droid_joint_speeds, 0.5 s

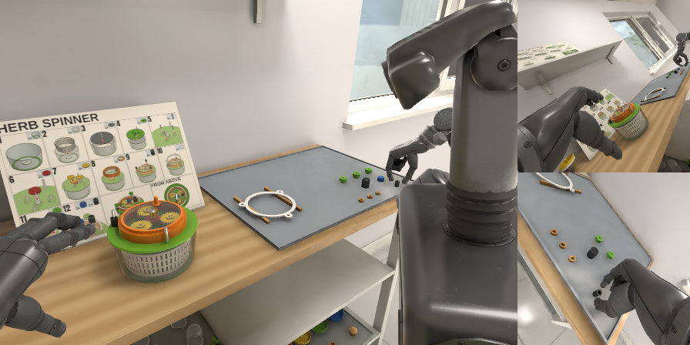R joints 132 140 -75 95 91 -97 -37, 87 -672 33, 0 0 -100, 99 -16 0, 12, tips 15 27 124, 15 65 126, 6 43 74, -10 41 66, -21 39 59. L joints 122 65 -109 98 6 48 91, 501 157 182, 15 -75 -64, -12 63 -76, 96, tips 15 12 123, 21 -106 124, 4 -106 125, -13 -107 122, -28 -104 102. Torso joints 171. Base. Camera 182 385 467, 30 -86 -40, -94 -34 2

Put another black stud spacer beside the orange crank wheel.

[0.01, 0.02, -0.03, 0.01, -0.01, 0.02, -0.01, 1.00, 0.000, 0.011, 0.000, 0.003, -0.018, 0.000, 0.000, 0.000, 0.000, 0.000, 0.000, 0.000, 0.000, 0.000, 0.000, 0.00, 0.00, 0.00, 0.00, 0.00, 0.00, 0.00, 0.00, 0.000, 0.000, 0.000, 0.000, 0.000, 0.000, 0.000, 0.000, 0.000, 0.000, 0.000, 0.000, 0.000, 0.000, 0.000, 0.000, 0.000, 0.000, 0.000]
